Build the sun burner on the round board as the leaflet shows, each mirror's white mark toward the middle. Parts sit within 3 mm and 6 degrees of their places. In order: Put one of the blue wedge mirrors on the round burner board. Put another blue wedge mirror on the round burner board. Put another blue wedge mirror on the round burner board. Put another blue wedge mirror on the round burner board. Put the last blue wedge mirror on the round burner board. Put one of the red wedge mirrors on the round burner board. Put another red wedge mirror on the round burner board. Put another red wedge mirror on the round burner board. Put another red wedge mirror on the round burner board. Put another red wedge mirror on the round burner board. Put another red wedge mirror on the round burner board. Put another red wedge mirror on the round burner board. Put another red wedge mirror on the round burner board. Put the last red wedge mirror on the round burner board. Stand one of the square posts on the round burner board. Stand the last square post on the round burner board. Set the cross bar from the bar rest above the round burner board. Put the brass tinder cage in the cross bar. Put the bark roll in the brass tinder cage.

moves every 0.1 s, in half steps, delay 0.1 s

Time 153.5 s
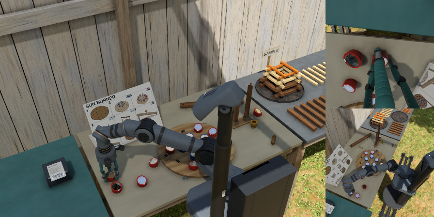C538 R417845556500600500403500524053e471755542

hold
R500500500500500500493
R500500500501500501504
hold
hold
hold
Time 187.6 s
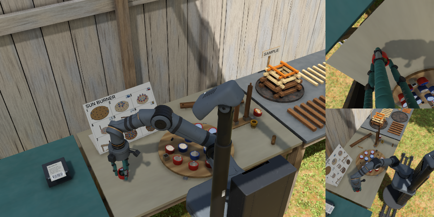C538 R437831550499600500448500586052e490735540

R571492582500486497500e554486545
R571492582500488497500e556488543
R572494583500488500500
R572492583500488500500
R571492582501488499500
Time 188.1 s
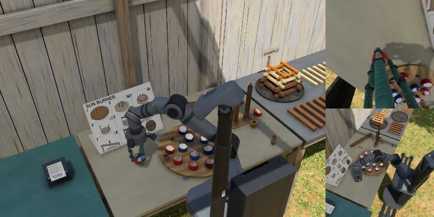C538 R457829573499600500438500578052e505730552

R569492583501488499500
R569494583500486500500
R572494583500486500500
R572492583501488499500
R571492582501488499500
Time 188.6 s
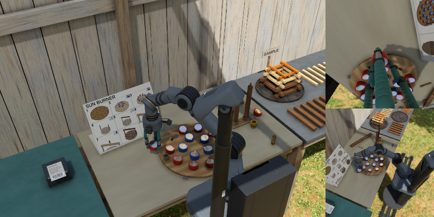C538 R476827595500600500428500570052e519728564

R569494583501488499500
R569496583500488500500
R567502580500486500500
R561514572501488499500
R542530549501492499500e522530529
